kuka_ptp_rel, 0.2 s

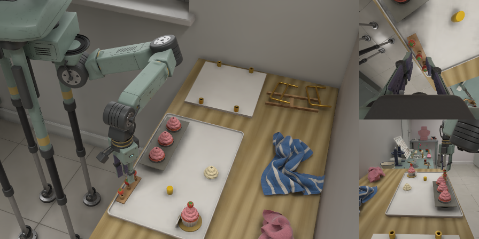R joints -3 108 83 108 71 91 26, 498 -374 901, 0 0 -100, 74 -67 0, 32. Torso joints 592. Camera 783 -1217 1940, -10 73 -68, 99 14 0

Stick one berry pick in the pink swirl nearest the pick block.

PTP_REL {A1 0.11, A2 -0.45, A3 0.64, A4 0.45, A5 0.62, A6 -0.56, A7 -0.32}
